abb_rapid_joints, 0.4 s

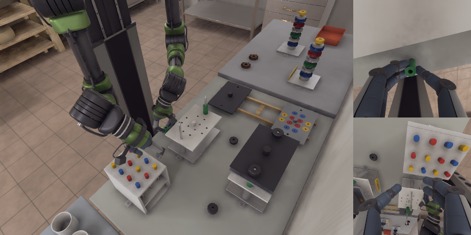R joints 30 -3 135 39 -103 158, 403 -295 243, -2 25 -97, -96 -27 -5, 44, tips 0 -31 145, 12 30 147, -12 30 147. L joints -51 -12 110 34 -75 121, 250 -85 42, 0 -1 -100, -31 -95 1, 11, tips 0 14 145, 12 -15 146, -12 -14 147. Torso joints 670. Base. Camera 750 -504 800, -48 48 -73, 77 64 -9
T_ROB_R: MoveAbsJ [29.8,-3.1,135.1,39.1,-102.7,158.4], vmax, fine, tool0;
T_ROB_R: g_MoveTo 43.8;
T_ROB_R: Set_thumb [0.0,-30.9,145.1];
T_ROB_R: Set_index [11.5,30.1,146.8];
T_ROB_R: Set_middle [-11.5,29.9,146.6];
T_ROB_L: MoveAbsJ [-51.2,-12.0,109.6,33.9,-75.3,121.1], vmax, fine, tool0;
T_ROB_L: g_MoveTo 11.1;
T_ROB_L: Set_thumb [0.0,13.9,144.5];
T_ROB_L: Set_index [11.5,-14.8,146.2];
T_ROB_L: Set_middle [-11.5,-13.9,146.5];
Set_torso [669.6];
Set_base [0.0,0.0,0.0];

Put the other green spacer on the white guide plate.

T_ROB_R: g_MoveTo 43.6;
T_ROB_R: Set_thumb [0.0,-31.0,145.1];
T_ROB_R: Set_index [11.5,30.2,146.7];
T_ROB_R: Set_middle [-11.5,30.0,146.5];
T_ROB_L: MoveAbsJ [-51.0,-10.7,116.6,32.9,-82.1,126.0], vmax, fine, tool0;
T_ROB_L: g_MoveTo 0.0;
T_ROB_L: Set_thumb [0.0,6.0,141.4];
T_ROB_L: Set_index [11.5,-8.1,144.1];
T_ROB_L: Set_middle [-11.5,-5.8,143.7];
